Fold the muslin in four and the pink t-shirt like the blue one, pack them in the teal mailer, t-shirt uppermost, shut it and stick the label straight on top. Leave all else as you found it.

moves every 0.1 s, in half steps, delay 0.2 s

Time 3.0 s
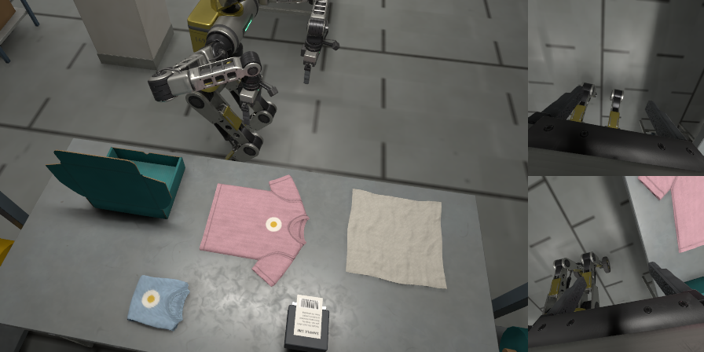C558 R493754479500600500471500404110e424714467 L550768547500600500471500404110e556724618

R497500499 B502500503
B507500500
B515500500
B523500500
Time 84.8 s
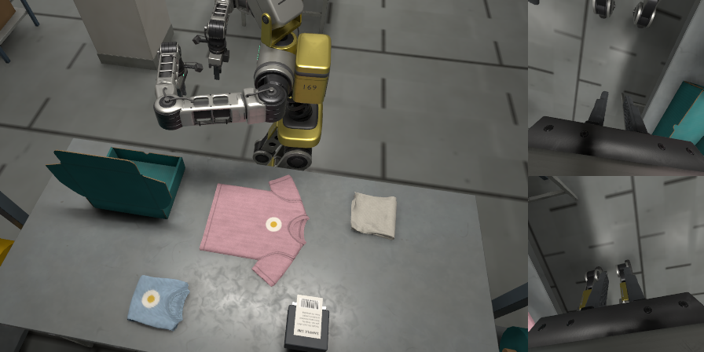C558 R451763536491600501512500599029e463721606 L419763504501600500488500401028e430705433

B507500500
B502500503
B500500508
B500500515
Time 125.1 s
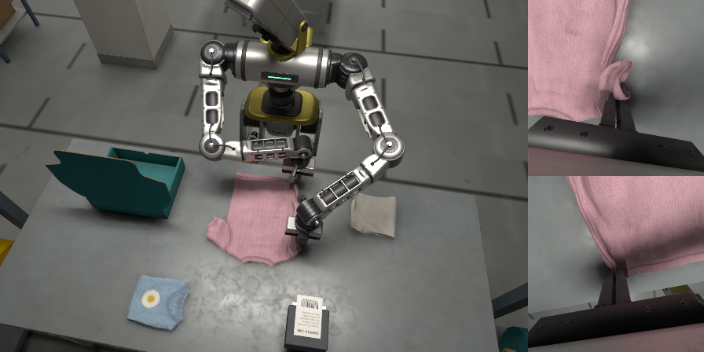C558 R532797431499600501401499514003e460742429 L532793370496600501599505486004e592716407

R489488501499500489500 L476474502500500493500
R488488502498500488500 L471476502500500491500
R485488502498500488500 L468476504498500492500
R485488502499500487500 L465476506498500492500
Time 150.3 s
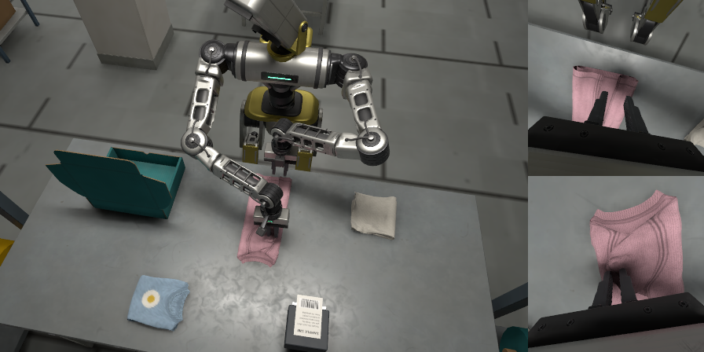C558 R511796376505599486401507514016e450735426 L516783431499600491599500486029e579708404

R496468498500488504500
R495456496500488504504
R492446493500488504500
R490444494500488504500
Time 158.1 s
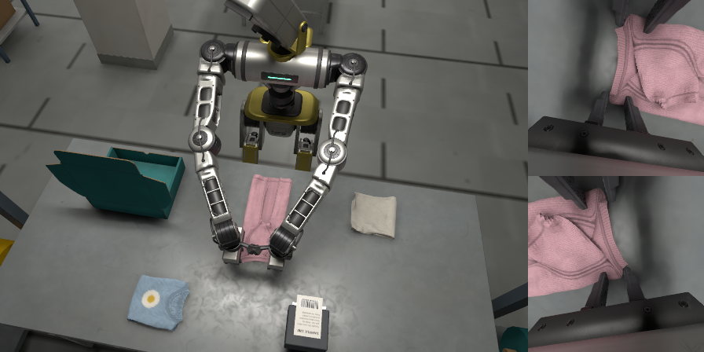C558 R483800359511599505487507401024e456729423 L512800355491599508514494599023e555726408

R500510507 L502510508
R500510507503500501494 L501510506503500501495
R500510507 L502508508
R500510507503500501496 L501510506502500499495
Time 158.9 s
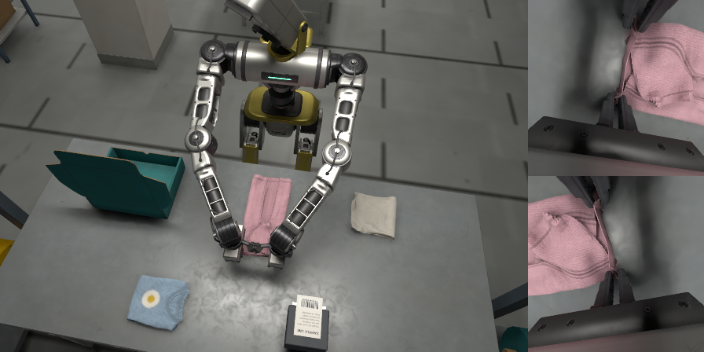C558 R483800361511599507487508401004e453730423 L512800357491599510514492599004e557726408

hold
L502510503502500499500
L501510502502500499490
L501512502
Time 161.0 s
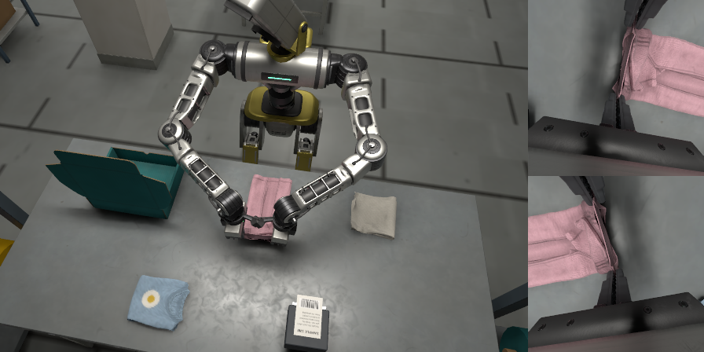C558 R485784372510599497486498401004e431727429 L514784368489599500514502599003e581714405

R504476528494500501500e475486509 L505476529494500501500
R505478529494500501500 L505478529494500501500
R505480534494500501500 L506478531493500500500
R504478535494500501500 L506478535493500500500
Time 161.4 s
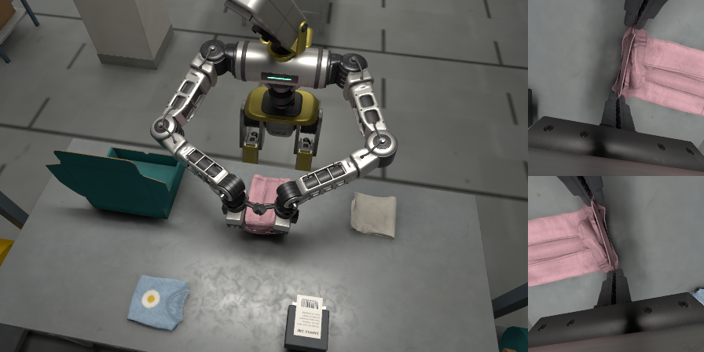C558 R485779377509599492485494401004e427725430 L515779373488599495513506599003e586711405

R506478538492500502500 L506478538494498501500
R507478540492502502500 L507480540494498501500
R507480540494502501500 L507480540491500500500
R507482540493500500500 L508482542491500500500e517482506
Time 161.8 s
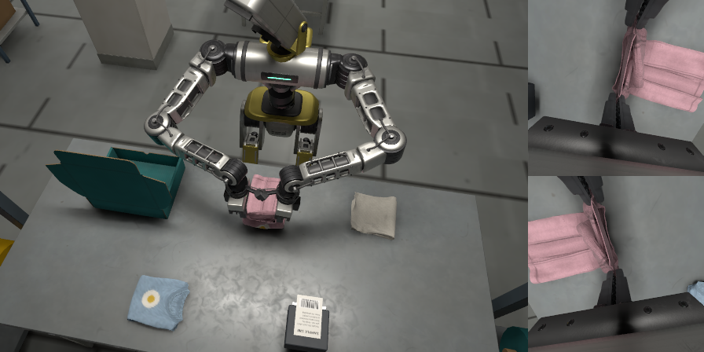C558 R487774385508599487485488402004e422723432 L516774381488599490513512598003e591708406

R505488541491500500500 L508488542494500501500e512484505
R506492543492502502500 L507494540494498501500
R507500540492502502500 L507498540491498500500
R506506538492500502500 L507504540489500501500
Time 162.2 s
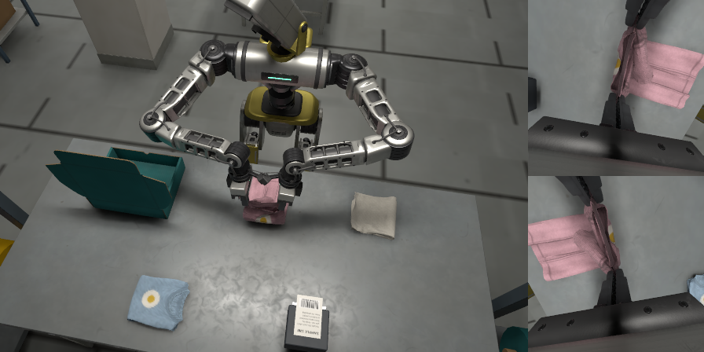C558 R488770395508598480484481403004e418723435 L518770391487598483512519598003e596705408

R506512538491500500500 L506512538489500501500
R507518540491502500500 L506518538491498500500
R506522538489502501500 L506522538491498500500
R505524536490500503500e499510505 L506524538489500501500
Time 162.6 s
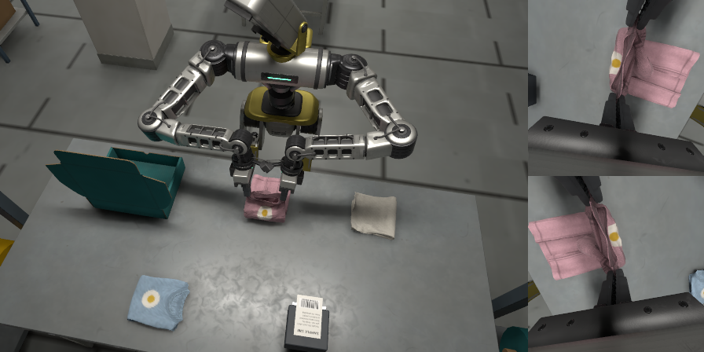C558 R490772404507596473484474405004e416725437 L519772399486596475511526596003e597706408

R506524535490500503500 L506524535489500501500
R505524534489502501500 L505524534491498500500
R505524534491502500500 L504524532491498500500
R504524532494500501500 L504524532491500500500
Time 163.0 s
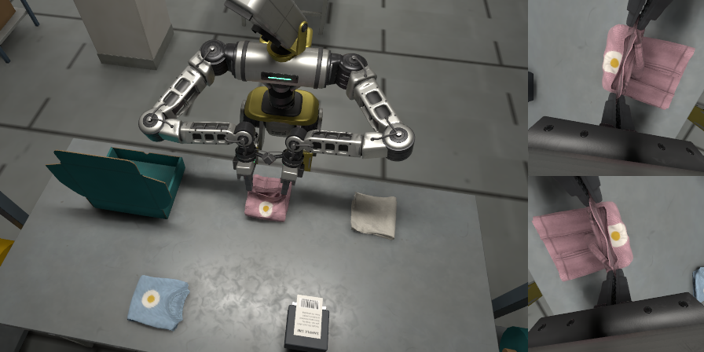C558 R491776411505594466484468407004e416727438 L520776407486594469510533594003e597708408

R505524529494500501500 L505524529492500502500
R504526528492502502500 L505526529492498502500
R504526528492502502500 L504526528491498500500
R504528528492500502500 L503526526491500500500
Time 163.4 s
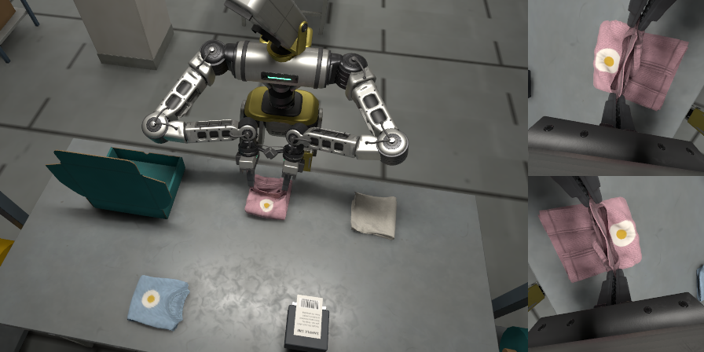C558 R492781417504592461483462409004e417732439 L521781413485592463509538592003e594713408

R503530526491500500500 L505528525493500500500
R503528521493500500500 L504528523494500501500
R502516515496500500500 L503518514
L502506503498500501500
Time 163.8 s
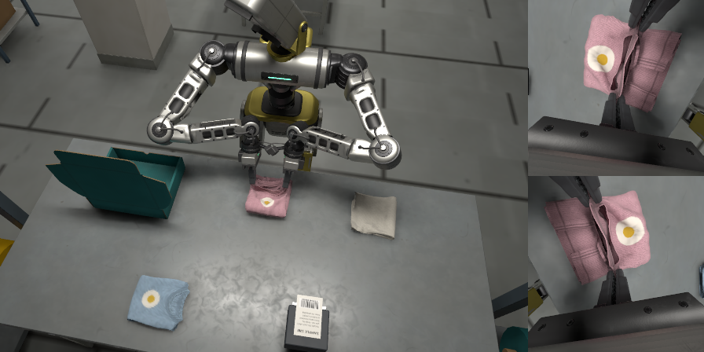C558 R493788424503589454483455412004e419739441 L522788420485589457508545589003e590722408

R500500500 L500500500
hold
hold
hold
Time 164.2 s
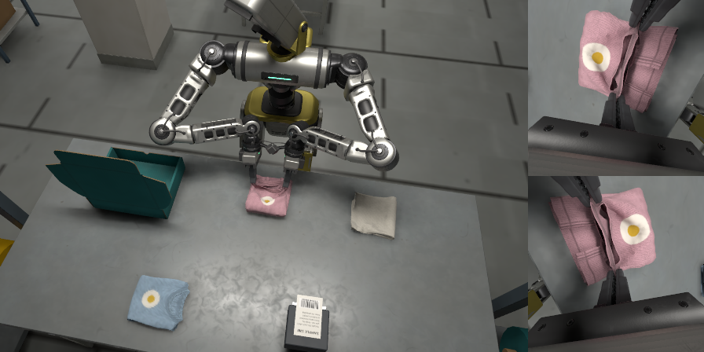C558 R493789425503588453483454413004e420739441 L522789421484588456508546589003e590723408

R502506508498500501500 L503506510497498499500
R505514518497502502500 L505514518495498499500e485514497
R506516522494502501500 L507516521493498500500
R505514520494500501500 L506514519494500501500
R504514519 L506516519496500500500
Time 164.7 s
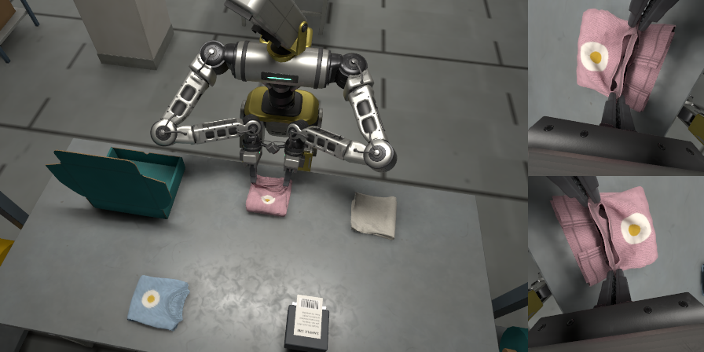C558 R494791427502587451483452414004e422742442 L523791423485587453507548587003e587725408

R504516519 L505516518
R500514516 L503512514
R500510512500500500505 L504510511502500499510
R500506509502500499500 L503506510504500500505
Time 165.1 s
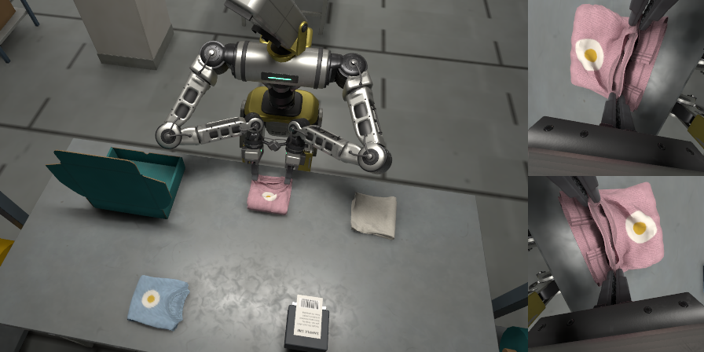C558 R494794431502586449483450415004e423745443 L524794427484586451507550586003e586730409

R502502508506500499509 L501502506506500499500
R501498506508500498500 L499498505506500499505
R500498504506500499507 L500498504506500499513
R500498504506500499500 L501498506507502500500
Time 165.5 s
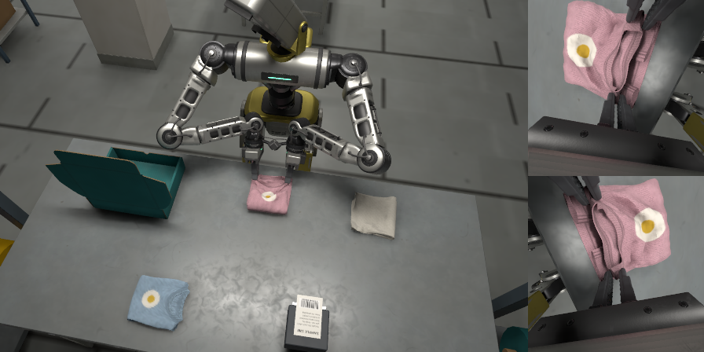C558 R495795433502588452483453414013e423746444 L524795429485587454507547588007e586730409

R502496503507498500506 L500496504507502500506
R503498505507498500500 L500498504506500499500
R502500508508498498500e500492496 L500500507508500498500
R501502511512500498500 L501502511512502498500
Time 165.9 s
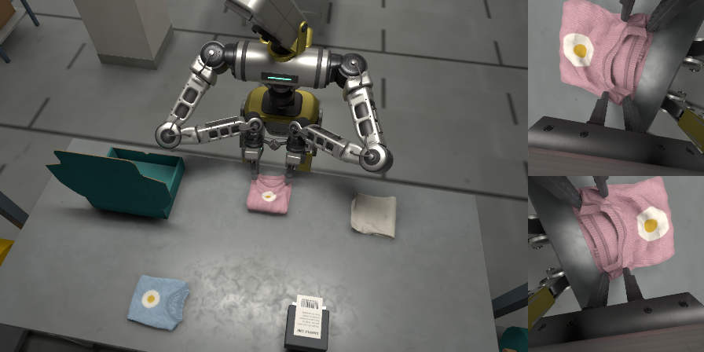C558 R495795434503590456483457411026e423745443 L524795430485590459508543590026e587729409

R501502513515500498500 L501502513515502498500
R504506519517498497500 L501504518517502497500
R505506520519498496500 L501506522519502496500
R505506520520498498500 L501506522520502498500
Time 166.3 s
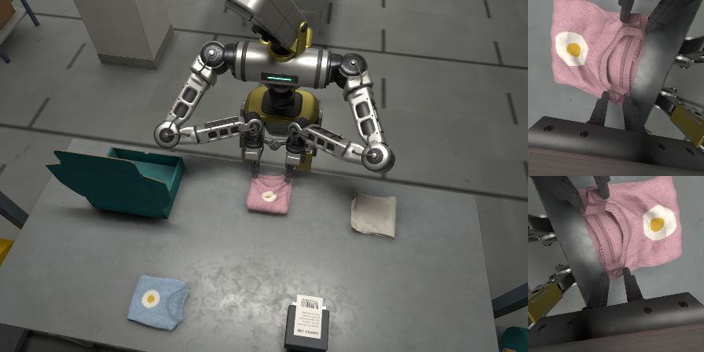C558 R495795437504594465483466407026e422744443 L524795433486593467510534594026e589728409

R506504522518498499500 L502506524518502499500e506492499
R506502522515498498500 L502504524515502498500e499492498
R504502523512498498500 L501500522511502499500e498500501
R504502523508500498500 L501500522508500498500
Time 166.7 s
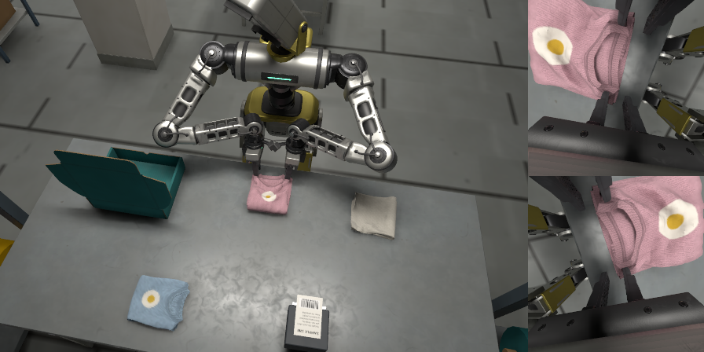C558 R496796441506597477484478404026e421744443 L525796437487597479511522597026e590727409

R506500522508500498500 L504500523508500498500
R505500518509498500500 L502500520511500499500
R503500514509498500500 L501500513509502500500
R500494507506500499500 L501496506506502499500
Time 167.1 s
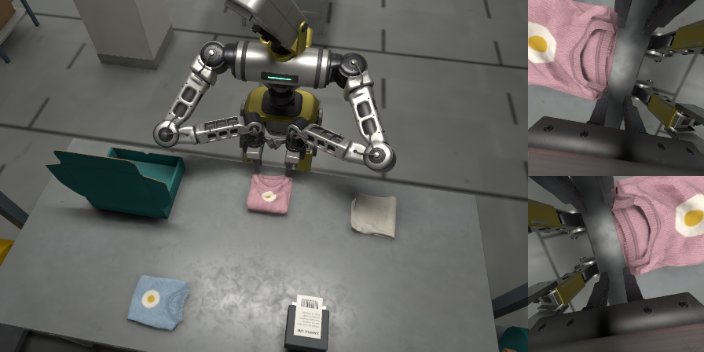C558 R497796446508599485484486402026e422745444 L525796443489599487512514598026e590728409

R497488502503500498503 L503488501504500500503
R494478497502500499500 L504476495
R491466496503500501500 L508466493502500499500
R489456493 L510458490
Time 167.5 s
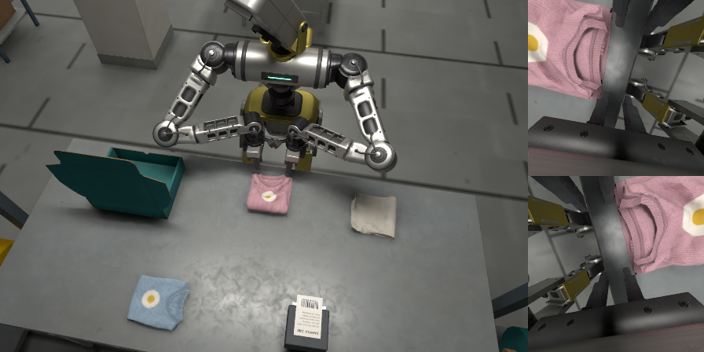C558 R497795448509599489485491402029e420744444 L526795444489599492513510599029e591726409

R485450490502500499500 L511452487503500501500
R483446487 L511444480503500501500
R483446482503500501500 L509446476503500498500
R489464488 L504466484
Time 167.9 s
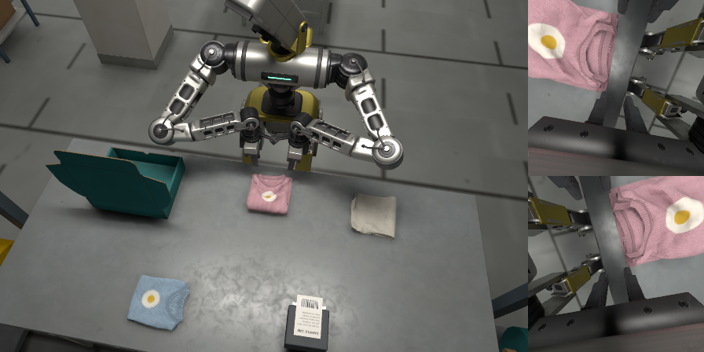C558 R494785446509599491485492401029e418738442 L528785441489599493513508599029e597718409

hold
hold
L500500500
hold
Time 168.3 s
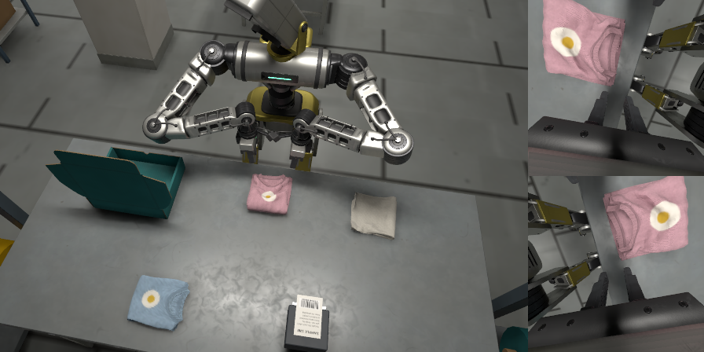C558 R492779444509599492485493401029e416735441 L529779439490599495513507599029e598714409

B500500503
B500500509
B500500517
B500500524
R502500499500498500500 B500500530
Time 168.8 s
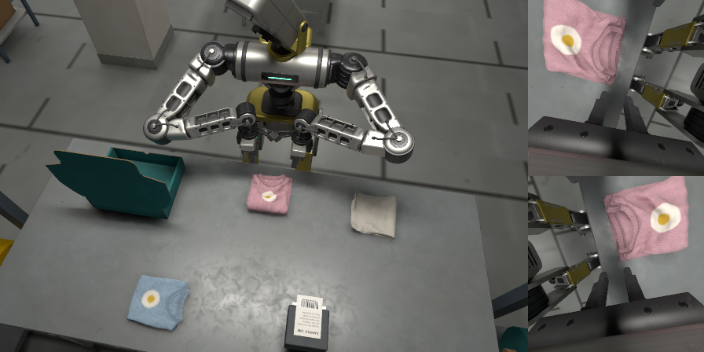C558 R494779443509599492487493401029e418735439 L530779439490599494510507599029e600714411

B500500536
B500500543
B500500549
B500500554
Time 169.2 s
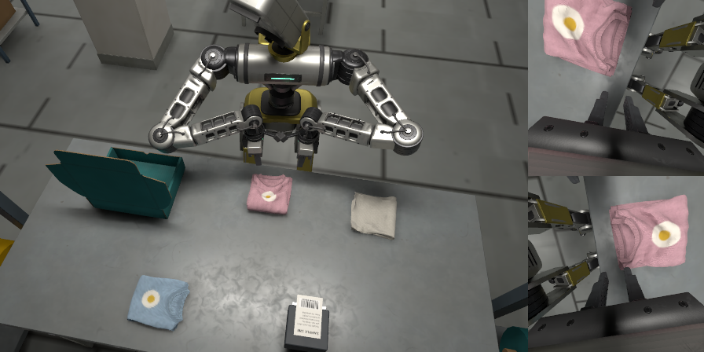C558 R500779441510599493499493400029e425735428 L537779441490599493500507600029e609714421

B500500559
B500500564
L502502499 B500500568
B500500572
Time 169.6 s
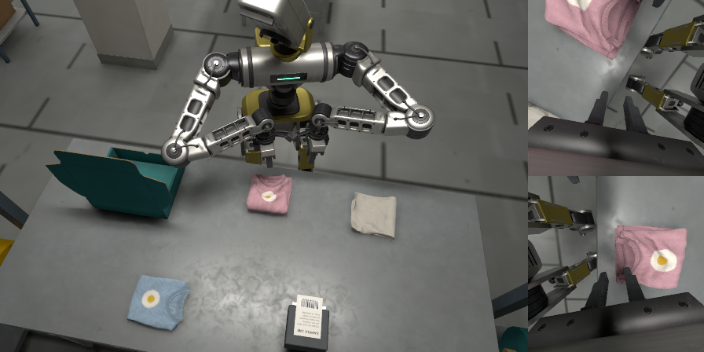C558 R510779439511599495516493402029e439735413 L546779445492599492482507598029e622714438

L500500500 B500500576
B500500579
B500500581
B500500583
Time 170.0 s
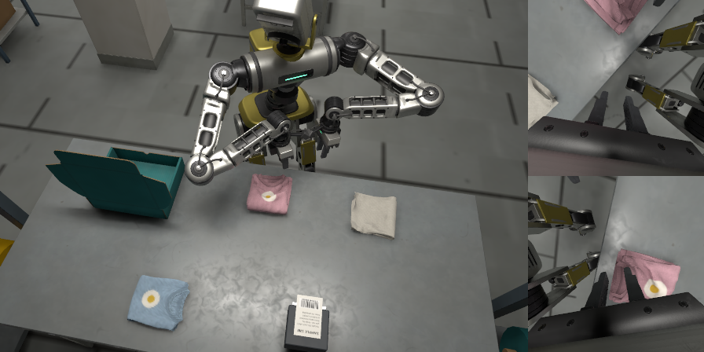C558 R524779438512599497538493408029e460735397 L558779452494599490460507592029e633714463

B500500584
B500500585
B500500585
B500500584
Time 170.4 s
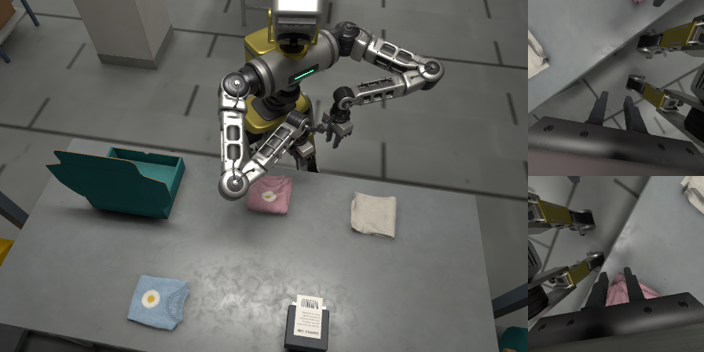C558 R539779442512599500560493420029e487735386 L568779464497599489439507579029e638714493

B500500583
B500500582
B500500580
B500500577
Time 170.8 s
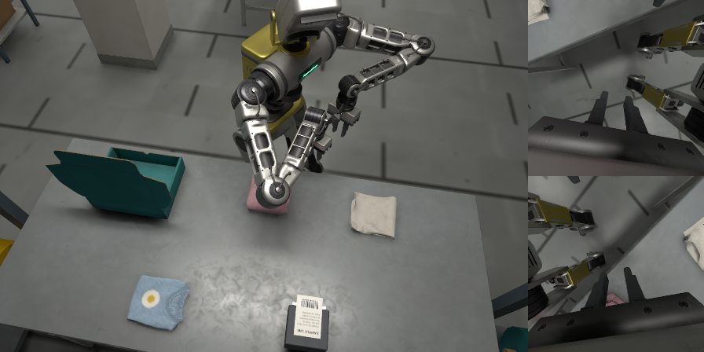C558 R552779449511599503578493438029e517735382 L575779478500599488421507561029e635714523

B500500574
B500500570
B500500566
B500500562
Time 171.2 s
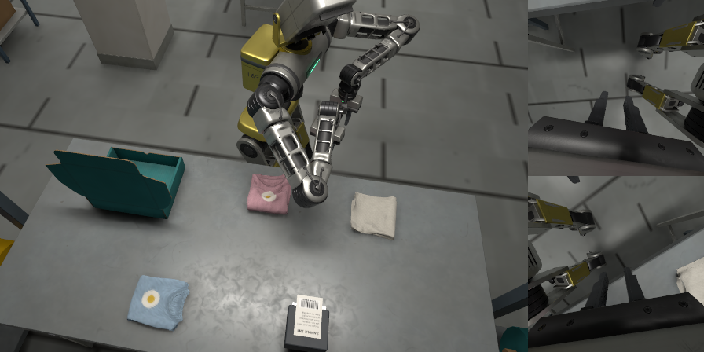C558 R563779458510599506590493457029e543735385 L578779491502599488409507542029e627714549

B500500557
B500500551
B500500545
B500500540
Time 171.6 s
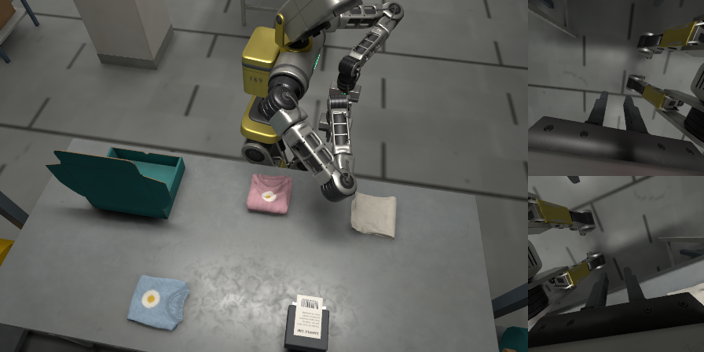C558 R568779465509599507596493472029e558735389 L579779501504599489404507527029e619714563

B500500534
B500500527
B500500520
B500500513
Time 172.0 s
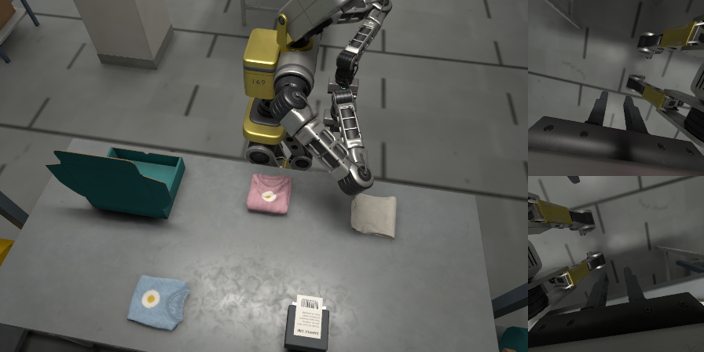C558 R572779471509599508598493483029e571735395 L578779507505599489401507516029e610714575

R499500498 B500500506
B506500501
B519500500
L502500499 B535500500
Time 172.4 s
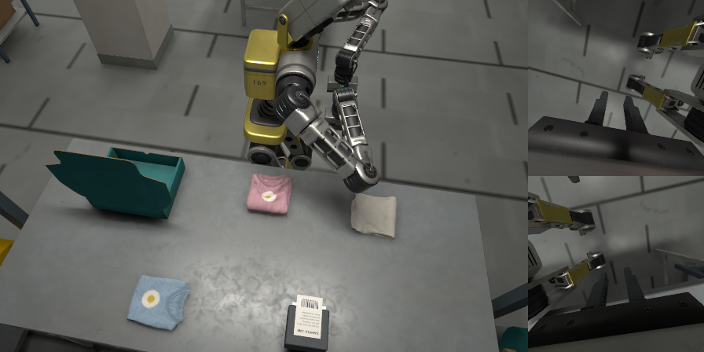C558 R573779473508599509599493486029e576735397 L578779509506599490401507512029e607714579

B547500500
B551500500
B548500500
B538500500
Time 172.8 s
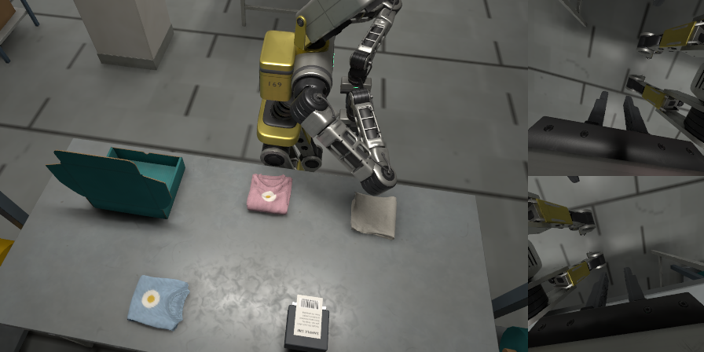C558 R588779471508599509599493486029e588735395 L594779507506599490401507512029e620714577

B522500500
B507500496
B501500484
B503500466
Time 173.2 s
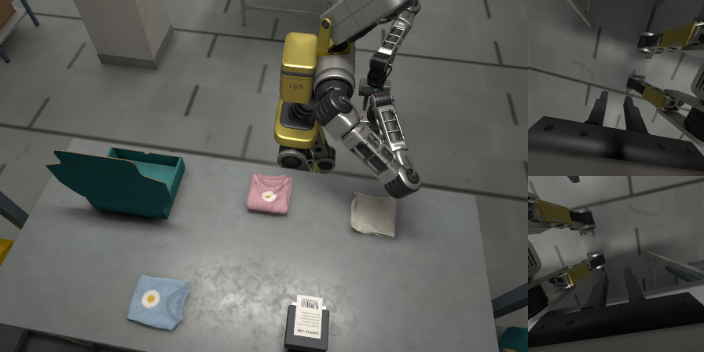C558 R602779469508599509599493486029e605735393 L608779505505599490401507513029e637714575

L503502498500502500500 B507500450
R502500499500502500500 B509499441
L499500498 B510499440
B509500446
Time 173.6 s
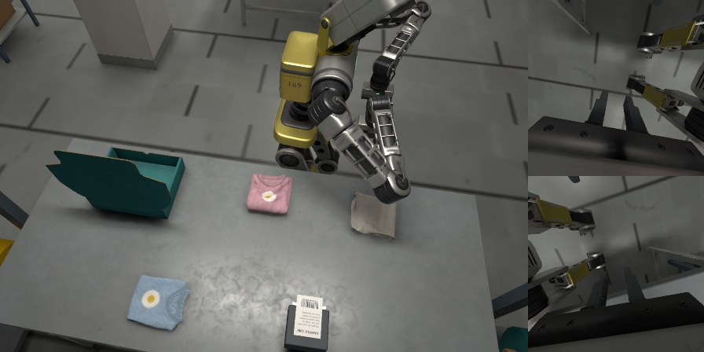C558 R601779461509599507596493472029e593735386 L611779496504599489404507527029e649714562

B507500458
B504500475
hold
L499500503 B500500499
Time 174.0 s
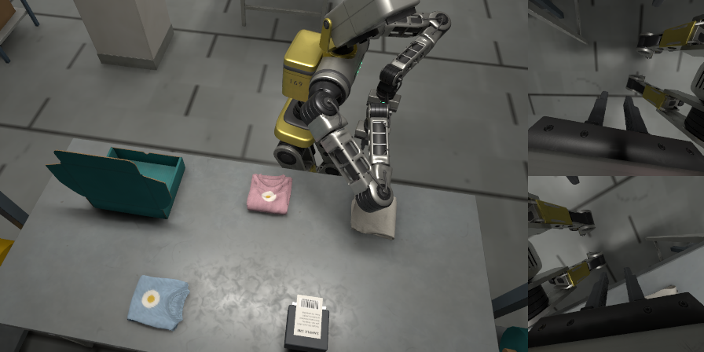C558 R599779454510599506591493460029e582735380 L613779487502599489408507539029e660714547

B500500499
B501500496
B501500494
B501500493
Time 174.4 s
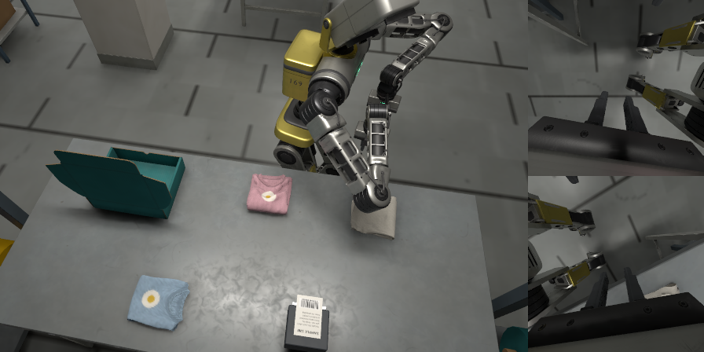C558 R598779454510599506591493459029e581735380 L613779487502599488408507540029e660714546

B502500491
B502500490
L502500499 B502500489
B502500488
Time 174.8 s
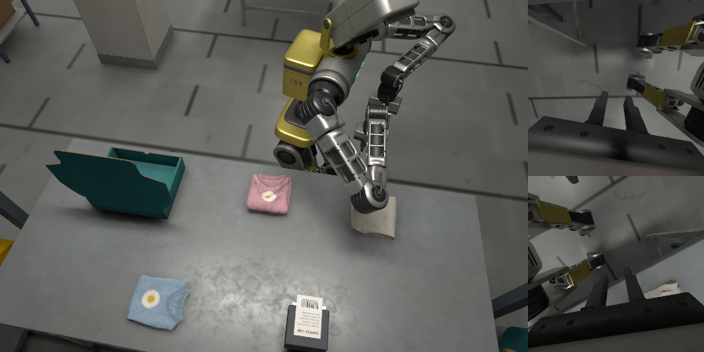C558 R598778452511599506590493457029e579735379 L614779486502599488409507541029e662714544

B502500486
B502500485
B502500485
B503500484
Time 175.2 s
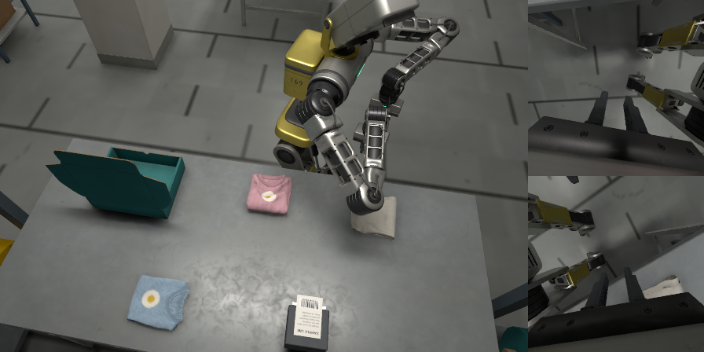C558 R597779450511599505588493453029e575735378 L614779483502599488411507546029e665714539

B503500483
B503500483
B502500483
B503500482
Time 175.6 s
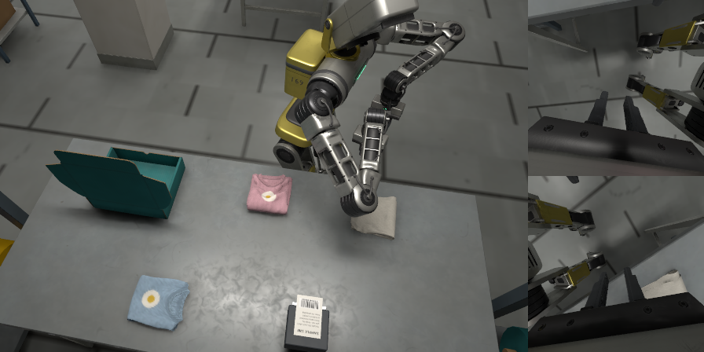C558 R596779448511599505586493449029e571735377 L615779479501599488413507549029e667714534

B503500482
B503500482
B502500483
B503500483
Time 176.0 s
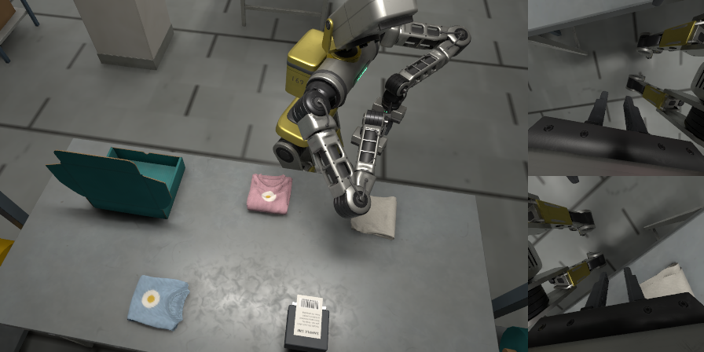C558 R595779445511599504583493445029e566735375 L615779476500599488416507554029e671714527

B503500483
B503500484
B502500485
B502500486
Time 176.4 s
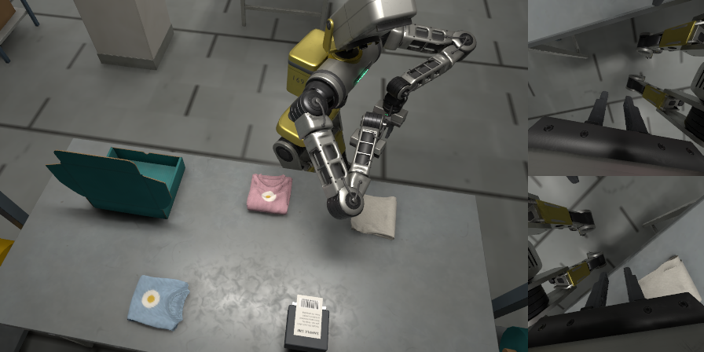C558 R593779442512599504580493440029e560735374 L615779472500599488419507559029e674714519

B502500486
B502500487
B502500489
B502500490
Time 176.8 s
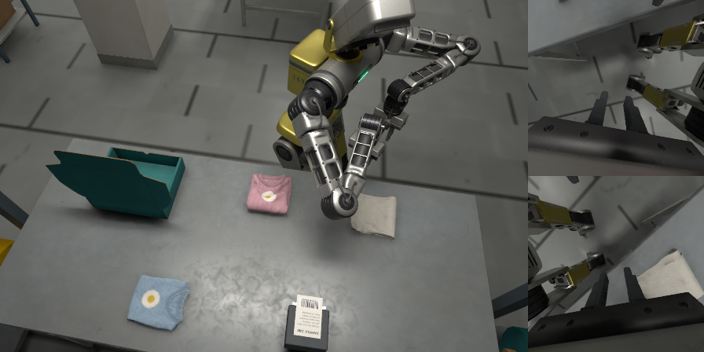C558 R592779440512599503577493437029e556735374 L615779469499599488422507562029e676714514

B501500491
B501500493
B501500495
B501500496
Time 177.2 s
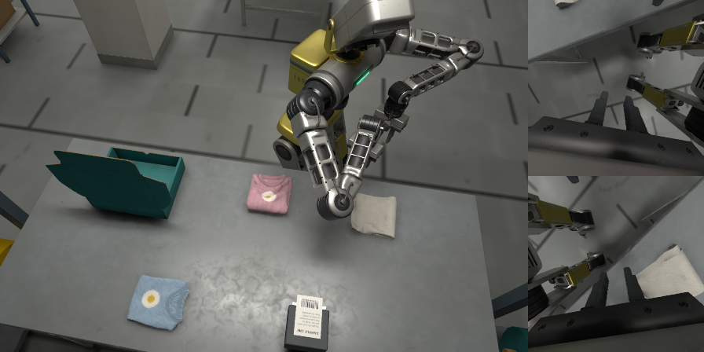C558 R591779439512599503576493435029e553735373 L615779467499599488423507564029e677714510

B500500497
hold
hold
hold
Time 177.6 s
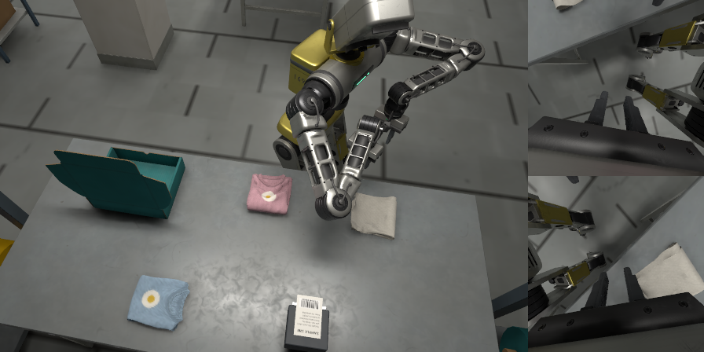C558 R591779438512599503575493434029e552735373 L615779466499599488424507565029e677714509

hold
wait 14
R509500467501494502503 L506500474501494502503
R516500436502486503505 L511500447500486504504
R519500420503482505500 L514500436500484504500
